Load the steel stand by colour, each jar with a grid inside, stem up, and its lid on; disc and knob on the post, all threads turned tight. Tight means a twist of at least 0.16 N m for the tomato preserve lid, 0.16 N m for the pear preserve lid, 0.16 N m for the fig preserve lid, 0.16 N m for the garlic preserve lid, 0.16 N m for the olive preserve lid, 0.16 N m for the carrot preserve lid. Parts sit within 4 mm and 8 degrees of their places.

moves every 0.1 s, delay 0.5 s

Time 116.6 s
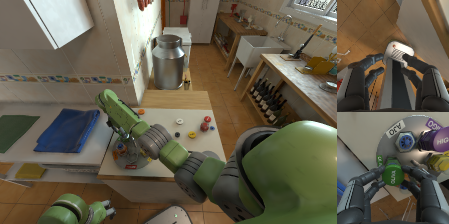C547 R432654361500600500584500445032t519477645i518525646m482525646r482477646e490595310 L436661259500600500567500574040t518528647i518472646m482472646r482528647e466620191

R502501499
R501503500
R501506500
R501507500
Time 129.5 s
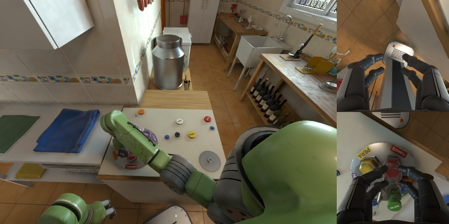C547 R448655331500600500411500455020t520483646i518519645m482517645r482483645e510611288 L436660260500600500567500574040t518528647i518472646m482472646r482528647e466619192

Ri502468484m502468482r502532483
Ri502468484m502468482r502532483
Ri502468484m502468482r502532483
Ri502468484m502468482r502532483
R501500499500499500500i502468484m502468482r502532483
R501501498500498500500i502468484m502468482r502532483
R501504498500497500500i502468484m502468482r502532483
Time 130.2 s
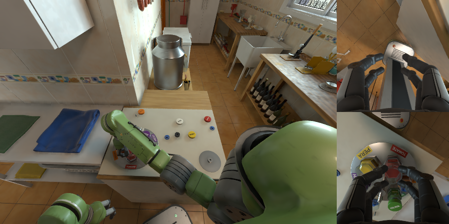C547 R448655331500600500411500455020t520483646i518519645m482517645r482483645e510611288 L436660260500600500567500574040t518528647i518472646m482472646r482528647e466619192

R501506499i502468484m502468482r502532483
R501508499500499500500i502468484m502468482r502532483
R501508499i502468484m502468482r502532483
R501508499i502468484m502468482r502532483
R501505500i502468484m502467482r502532483
Ri502468484m502467482r502532483
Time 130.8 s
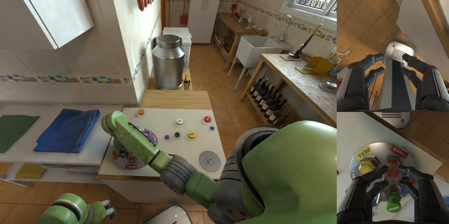C547 R448657330500600500412500452020t520483646i518519645m482517645r482483645e510612288 L436660260500600500567500574040t518528647i518472646m482472646r482528647e466619192

R501500499i502468484m502468482r502532483
Ri503468484m502468482r503532483
Ri503468484m502468482r503532483
Ri503468484m503468482r503532483
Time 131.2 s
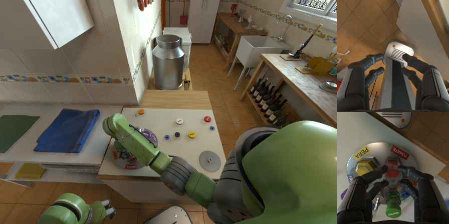C547 R448661330500600500412500452020t520483646i518519645m482517645r482483645e510614288 L436660260500600500567500574040t518528647i518472646m482472646r482528647e466619192

Rt499512495i501483494m501482493r501517493
Rt500501500i500499500m500499500r500501500
Rt500499500i500501500m500501500r500499500
Rt500499500i500501500m500502500r500499500
Rt499498500i500501500m500502500r500499500
Rt499498500i500502500m500502500r500498500
R501499500t499491500i500508500m500508500r500491500
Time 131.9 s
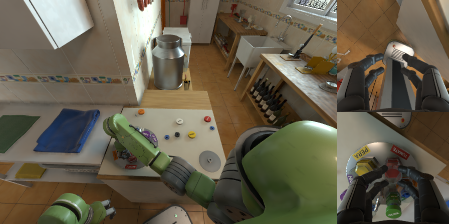C547 R448661331500600500412500452021t520482646i518519646m482517645r482482646e510614288 L436660260500600500567500574040t518528647i518472646m482472646r482528647e465619192

R501497500t499490500i500510500m500510500r500490500
R502493500t499492500
R503487502t499498500i500502500m500503500r500497500
R512483509500499500500m500500501
R525482520
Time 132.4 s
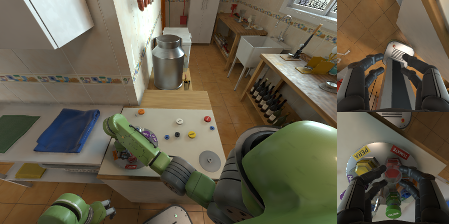C547 R448661331500600500412500452028t520478646i518523646m482521646r482479646e510614288 L436660260500600500567500574040t518528647i518472646m482472646r482528647e466619192

R539486531500497500500
R547489538500495500500
R552493541500493500500e519490509
R552496542500492499500e517489511 Le499503501
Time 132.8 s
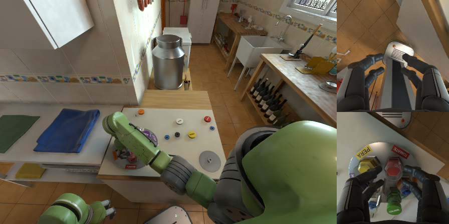C547 R449657331500600500412500452045t519470646i518531646m482530646r482470646e510613288 L436660260500600500567500574040t518528647i518472646m482472646r482528647e466619192

R552501541500490499500
R551509541501489499500
R546517538501489500500
R539528531501489500500
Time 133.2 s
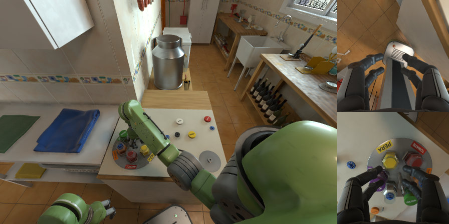C547 R465652345499600500415499447043t518470646i518530646m482529647r482470646e516609291 L436661260500600500567500574040t518528647i518472646m482472646r482528647e466619192

R528534522501490499500
R515532512501492499500
R506525504501495500500
R501517500501497500500
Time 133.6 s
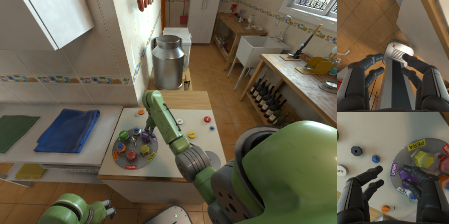C547 R486654362500600500424500435043t518470646i518530646m482529647r482470646e523607296 L436661260500600500567500574040t518528647i518472646m482472646r482528647e465621192

R500509498501498500500
hold
R500500499
hold
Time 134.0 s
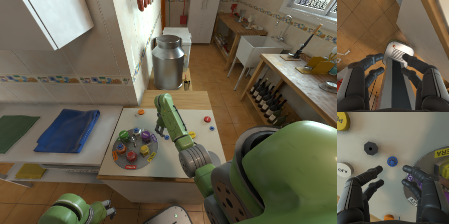C547 R496667370500600499433499426043t518470646i518530646m482529647r482470646e526612300 L436661260500600500567500574040t518528647i518472646m482472646r482528647e465621192

hold
hold
hold
hold
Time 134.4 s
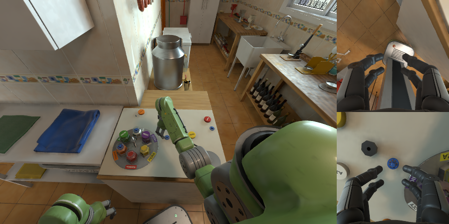C547 R496671370500600500434500425043t518470646i518530646m482529647r482470646e526614300 L436661260500600500567500574040t518528647i518472646m482472646r482528647e465621192

hold
R499504498t500504501i500496501m500495500r500504501
R499508498
R500513499t500505500i500496500m500495500r500505500
R500514499t500506500i500495500m500495500r500506500
R500512499t500506500i500494500m500495500r500506500
R500507499t500506500m500495500r500505500
R501503499t500506500i500495500m500495500r500506500
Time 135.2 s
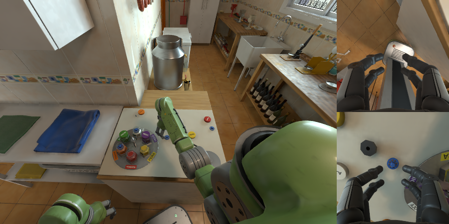C547 R495672370500600500434500425040t518472647i518528647m482527647r482472647e526614299 L436661260500600500567500574040t518528647i518472646m482472646r482528647e465621192

R501500499500500500500t500506500i500494500m500495500r500506500
Rt500506500m500495500r500506500
Rt500506500i500494500m500495500r500506500
Rt500506500i500494500m500495500r500506500
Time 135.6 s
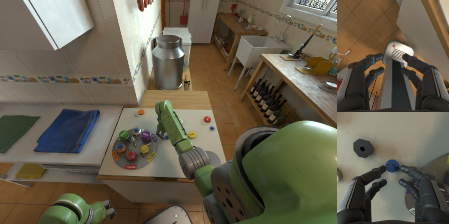C547 R495677370500600500434500425027t518479647i518522647m482521647r482478647e526617299 L436661260500600500567500574040t518528647i518472646m482472646r482528647e465621192

Rt500506500i500494500m500495500r500506500
Rt500501500i500499500m500494500r500506500
Rt500500499m500494500r500506500
Ri500499499m500494500r500505500
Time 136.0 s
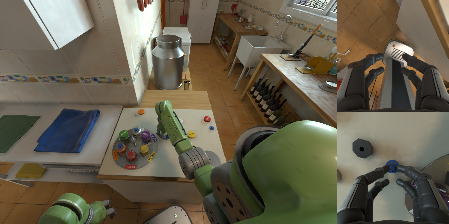C547 R495678370500600500434500425013t518487647i518516647m482515647r482485647e526617299 L436661260500600500567500574040t518528647i518472646m482472646r482528647e465621192

Rt500507498i500492497m500496498r500504498
Rt500511496i500486494m500491494r500510494
Rt500515494i500480492m500485491r500516491
Rt500513494
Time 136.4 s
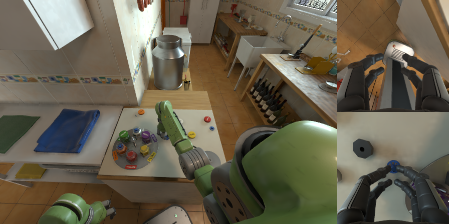C547 R495678370500600500434500425009t518489648i518515648m482509647r482492647e526617299 L436661260500600500567500574040t518528647i518472646m482472646r482528647e465621192

Ri500480492
hold
hold
R500495499
R500488499
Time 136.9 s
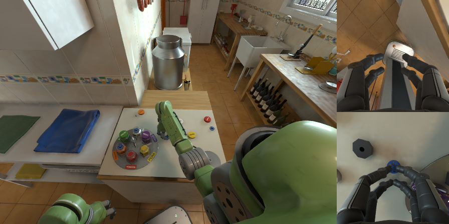C547 R495678370500600500434500425006t518491647i518514647m482506645r482495646e526617299 L436661260500600500567500574040t518528647i518472646m482472646r482528647e465621192

R496476496500499500500
R491464491500498500500e497483497 Le500501500
R481458483500496500500
R470459474500494500500
R461468466499491500500
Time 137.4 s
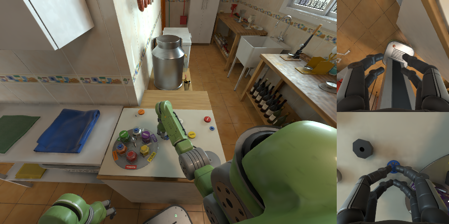C547 R495677370500600500434500425006t518491647i518513647m482506645r482495646e526617299 L436661260500600500567500574040t518528647i518472646m482472646r482528647e465621192

R455475462499490500500
R455483461499489500500
R457489463500489500500
R464494469500491500500
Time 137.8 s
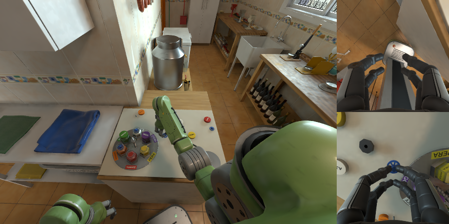C547 R491665367500600500437500423006t518491647i518513647m482506645r482495646e525612298 L436662260500600500567500574040t518528647i518472646m482472646r482528647e465622192

R473499477499492500500
R484504485499494500500
R493507492499496501500
R498506497
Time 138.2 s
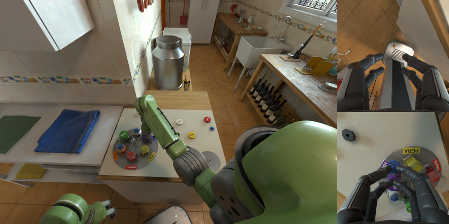C547 R474654352500600500448500415006t518491647i518513647m482506645r482495646e520608293 L436662260500600500567500574040t518528647i518472646m482472646r482528647e465622192

hold
hold
hold
R502501500
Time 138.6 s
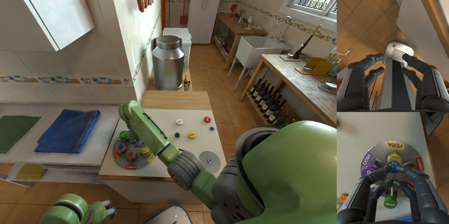C547 R462654342501600500458500409006t518491647i518513647m482506645r482495646e516608290 L436662260500600500567500574040t518528647i518472646m482472646r482528647e465622192

R502503500
R502506500501500500500
R501507500
R501508500
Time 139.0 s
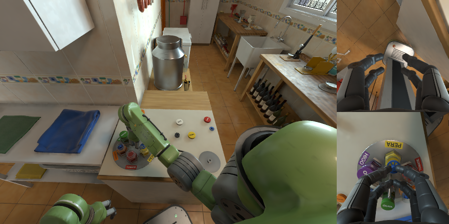C547 R462655342500600499459500409006t518491647i518513647m482506645r482495646e516609290 L436662260500600500567500574040t518528647i518472646m482472646r482528647e465622192

R501507499
R501504499
R501502499
hold
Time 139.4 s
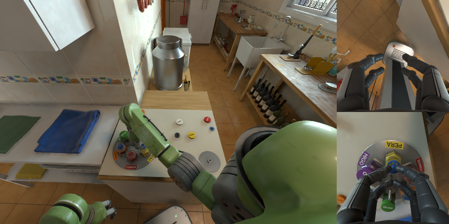C547 R462657342500600500459500409006t518491647i518513647m482506645r482495646e517610290 L436662260500600500567500574040t518528647i518472646m482472646r482528647e465622192

hold
hold
Rt500506497i500490496m500493497r500507497
Rt500500501i500499500m500499500r500501500
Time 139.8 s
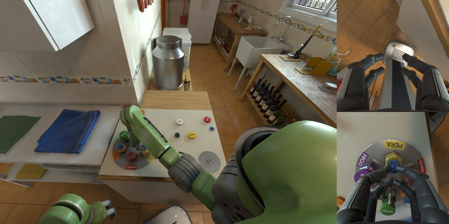C547 R462660342500600500459500409006t518491647i518513647m482506645r482495646e517611289 L436662260500600500567500574040t518528647i518472646m482472646r482528647e465622192

Rt500499500i500501500m500501500r500499500
Rt500499500i500502500m500501500r500498500
Rt500498499i500502499m500502499r500498499
R501498499t500498499i500502499m500503499r500498499
R501497499t500492499i500507499m500509500r500490500
R501495500t500488500i500512500m500515501r500484501
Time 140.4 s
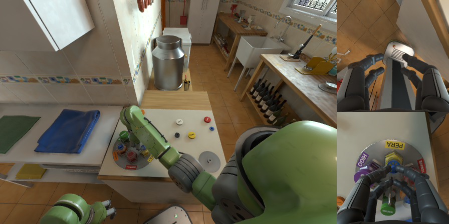C547 R462660342500600500459500409008t518490648i518514648m482507646r482494646e517611289 L436662260500600500567500574040t518528647i518472646m482472646r482528647e465622192

R503492501t500484500i500515500m500518501r500481501
R509488503t500483500i500517500m500519501r500480501
R524490508500498500500t500483500i500517500m500519501r500481501
R540495514500496500500i500511500m500513500r500487500
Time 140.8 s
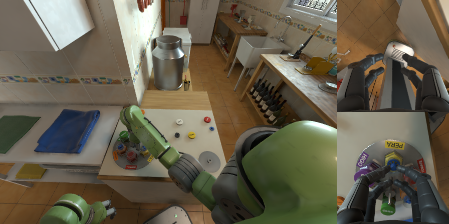C547 R462660342500600500459500409013t518487647i518517647m482509645r482492645e517611289 L436662260500600500567500574040t518528647i518472646m482472646r482528647e465622192

R553503518500494500500i500504500
R560509521500491500500
R563514522500487499500e521510496
R562515522500483499500
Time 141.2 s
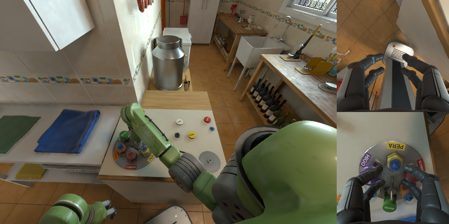C547 R465656343500600500460500409050t518468647i518534647m482530647r482470647e518610289 L436662260500600500567500574040t518528647i518472646m482472646r482528647e465622192

R561517521500480499500
R561516522500478499500
R561516522501477499500
R560516522501477499500
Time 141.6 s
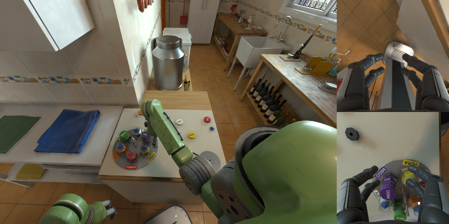C547 R486658351499600500470500405065t518460647i518541647m482540647r482460647e526610288 L436662260500600500567500574040t518528647i518472646m482472646r482528647e465622192

R558516521501479499500
R553514519501482499500
R542511515501485499500
R530507511500488499500
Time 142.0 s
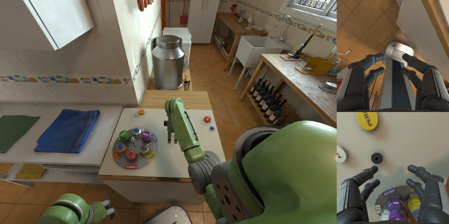C547 R511664360499600499498499400065t518460647i518541647m482540646r482460647e533612287 L436661260500600500567500574040t518528647i518472646m482472646r482528647e465621192

R519504507500492499500
R511502504501495500500
R505501501
R502500500
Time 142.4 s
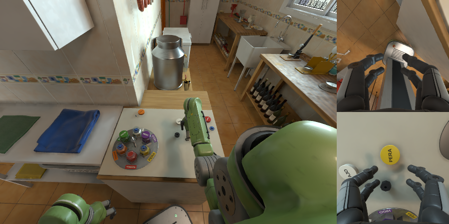C547 R534670369499600500526500403065t518460647i518541647m482540646r482460647e538612291 L436661260500600500567500574040t518528647i518472646m482472646r482528647e465621192

hold
hold
R500503500t500503500i500497500m500497500r500503500
R500508499500500499500t500505500i500495500m500495500r500505500
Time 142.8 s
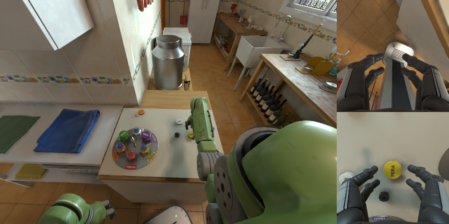C547 R541672371499600500536500407065t518460647i518541647m482540646r482460647e540612294 L436661260500600500567500574040t518528647i518472646m482472646r482528647e465621192

R500513499t500505500i500495500m500495500r500505500
R499515499t500505500i500495500m500495500r500505500
R499512499t500505500i500495500m500495500r500505500
R500508499t500505500i500495500m500495500r500505500
Rt500506500i500495500m500495500r500505500
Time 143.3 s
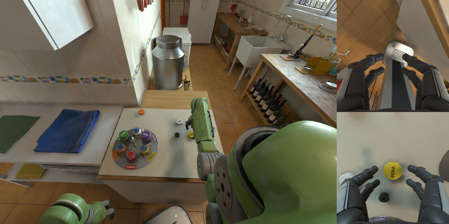C547 R542673372500600500536500407064t518460647i518541647m482540646r482460647e540612295 L436661260500600500567500574040t518528647i518472646m482472646r482528647e465621192

Rt500506500i500494500m500495500r500505500
Rt500506500m500495500r500505500
Rt500506500i500494500m500495500r500505500
Rt500501500i500494500m500499500r500505500
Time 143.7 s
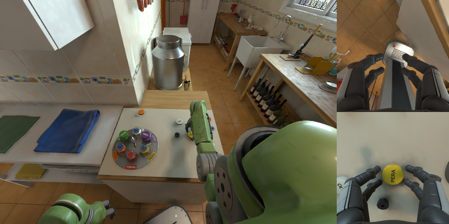C547 R541678372500600500536500407052t518467647i518535647m482534647r482466647e540615295 L436661260500600500567500574040t518528647i518472646m482472646r482528647e465621192

Rr500505500
R500500499i500494500r500506500
R498494498t500503499i500498499m500498499r500502499
R495487497t500512497i500487496m500486497r500514496
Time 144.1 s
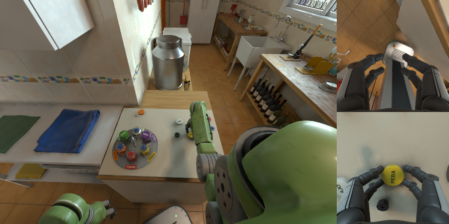C547 R541679372500600500536500407040t518474647i518530647m482528647r482471647e540615295 L436661260500600500567500574040t518528647i518472646m482472646r482528647e465621192

R482478492500498500500t500520493i500475490m500474491r500525490
R467473486500496500500t500524490i500466485m500466486r500533486
R453474479500493500500
R445477476500490500500e489497486
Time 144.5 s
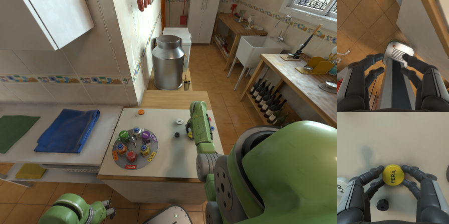C547 R541679372500600500536500407037t518474647i518527647m482528647r482473647e540615295 L436661260500600500567500574040t518528647i518472646m482472646r482528647e465621192

R441482474499486500500e488502488
R439484474499484501500e488502492 Le501496499
R439486474499481501500e487500494
R439486475499479501500e486499498
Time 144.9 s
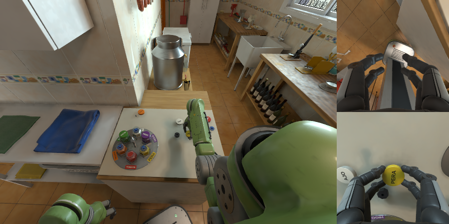C547 R534671369500600500538500408031t519478646i518525646m482526646r482476646e538613291 L436661260500600500567500574040t518528647i518472646m482472646r482528647e465621192

R439487474499478501500e484497501
R439487474499479501500e482495502
R442488475500481501500
R447489477500483501500
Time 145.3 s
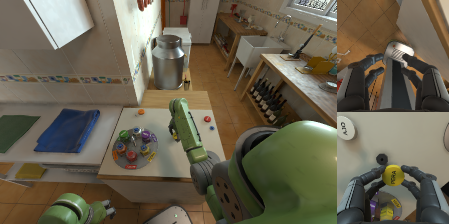C547 R511663359501600501554500416031t519478646i518525646m482526646r482476646e534612286 L436661260500600500567500574040t518528647i518472646m482472646r482528647e465621192

R458492482499486501500
R470495487499489501500
R483499492500493501500
R492502496500496501500
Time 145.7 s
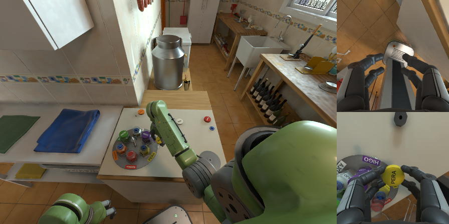C547 R486658348501600500577500436031t519478646i518525646m482526646r482476646e528611286 L436661260500600500567500574040t518528647i518472646m482472646r482528647e465620192

R497502498
R500501499
hold
hold
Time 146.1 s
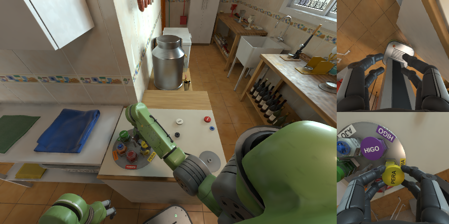C547 R468655341501600500588499453031t519478646i518525646m482526646r482476646e521609287 L436661260500600500567500574040t518528647i518472646m482472646r482528647e466620192

hold
R500501500
R500503500
R500506500
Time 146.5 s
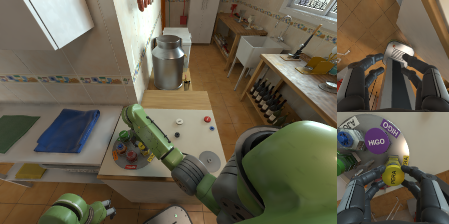C547 R466655340500600500590500456031t519478646i518525646m482526646r482476646e520609287 L436661260500600500567500574040t518528647i518472646m482472646r482528647e465620192

R501507499
R501508499
R501508500i501467486m501467486r501531487
R501506500
R501503499500501500500i501468486m501467486r501531487
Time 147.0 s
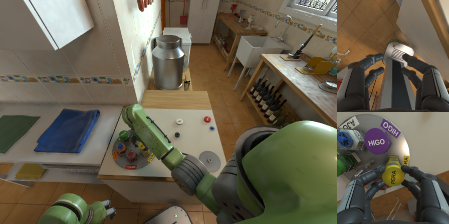C547 R466656340500600500590500456031t519478646i518525646m482526646r482476646e520610287 L436661260500600500567500574040t518528647i518472646m482472646r482528647e465620192

R500500499501510500500i501468487m501468486r501531487
R500501499500522500500i501468487m501468486r501531487
R501501500500537500500t498521491i501468487m501468486r501531487
R501501500500548500500i501468487m501468486r501531487
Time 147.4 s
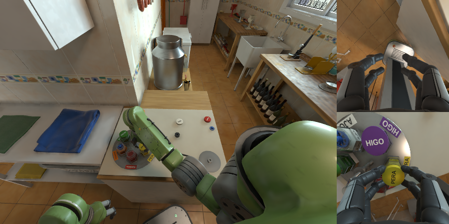C547 R466660340500600500590500456031t519478646i518525646m482526646r482476646e520611287 L436661260500600500567500574040t518528647i518472646m482472646r482528647e465620192

R501501499500553500500i501468487m501468486r501531487
R501501499500554500500t499522491i501468487m501468486r501531487
R501501499500554500500i501468487m501468486r501531487
R501501499500554500500i501468487m501468486r501531487
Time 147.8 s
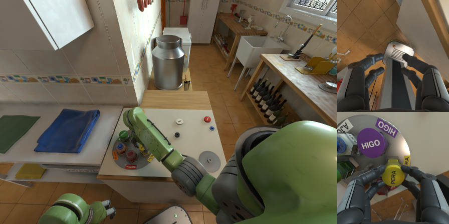C547 R466660340500600500582500443030t519478646i518525646m482525646r482476646e520613287 L436661260500600500567500574040t518528647i518472646m482472646r482528647e465620192

R501501499501554500500i501468487m501468486r501531487
R500501499501554500500i502468487m501468486r502531487
R500501499500554500500i502468487m502468486r502531487e499506501
R501501499500554500500i502468487m502468486r502531487
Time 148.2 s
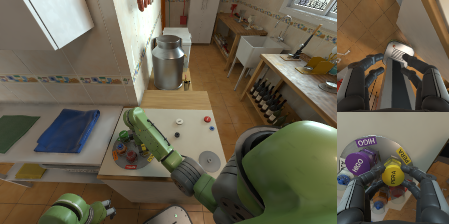C547 R466661340500600500525500403031t519478646i518525646m482525646r482476646e519616288 L436661260500600500567500574040t518528647i518472646m482472646r482528647e465620192

R501501499500554500500i502468487m502468486r502531487e501501499
R500501499500554500500i502468487m502468486r502531487
R500501499500554500500i502468487m502468486r502531487
R501501499500553500500i502469487m502468486r502531487
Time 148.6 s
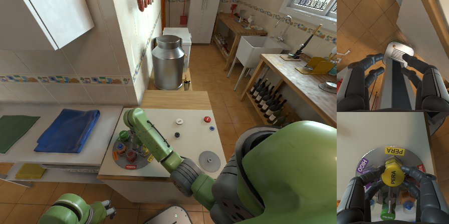C547 R466661340500600500451500413031t519478646i518525646m482525646r482476646e519621288 L436661260500600500567500574040t518528647i518472646m482472646r482528647e465620192

R500501499500548500500i502469487m502468486r502531487
R500501499500541499500i502468487m502468486r502531487
R500501499500532499500i502469487m502468486r502531487
R501501499500524500500i502469487m502468486r502531487
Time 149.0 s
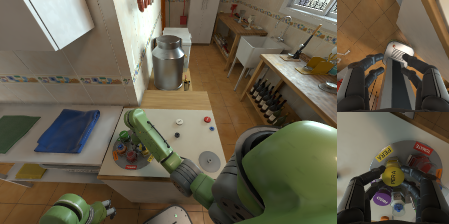C547 R466662340500600500404500472031t519478646i518525646m482525646r482476646e518623288 L436662260500600500567500574040t518528647i518472646m482472646r482528647e465621192

R501501499500517500500i502469487m502468486r502531487
R501501499500511500500i502469487m502468486r502531487
R501501499500506500500i502469488m502467486r502530487
Ri502470488m502467486r502531487e503484497
